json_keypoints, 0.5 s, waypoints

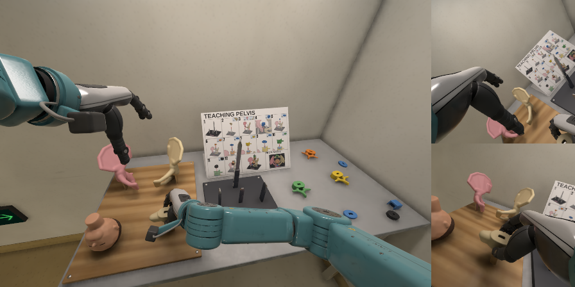R 470 81 90, 12 47 -88, 99 -1 12, 31, tips 16 26 124, 24 71 125, 6 73 125. L 489 100 366, 30 -11 -95, -92 24 -32, 96, tips 15 12 123, 21 -106 124, 4 -106 125. Base. Head -10 35. Camera 190 -15 534, 81 -14 -57, -17 -98 0
{"right": {"points": [456.0, 24.8, 195.5, 444.5, 81.0, 87.1, 495.3, 80.4, 93.4], "thumb": [15.6, 25.8, 123.7], "index": [23.8, 70.9, 125.0], "middle": [5.8, 73.0, 125.1]}, "left": {"points": [453.0, 113.6, 479.2, 436.2, 114.2, 347.0, 542.5, 86.6, 384.3], "thumb": [15.2, 11.9, 123.1], "index": [21.2, -105.6, 124.3], "middle": [4.1, -106.2, 125.3]}, "base": [0.0, 0.0, 0.000], "head": [-0.175, 0.610]}

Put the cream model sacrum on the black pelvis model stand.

{"right": {"points": [456.0, 24.5, 223.9, 451.9, 80.8, 116.4, 487.8, 80.3, 120.9], "thumb": [16.5, 43.7, 119.0], "index": [22.6, 62.2, 123.0], "middle": [5.8, 61.9, 122.1]}, "left": {"points": [452.2, 114.2, 478.8, 436.5, 114.1, 346.5, 542.5, 86.6, 384.7]}, "base": [0.0, -0.1, 0.000], "head": [-0.176, 0.611]}
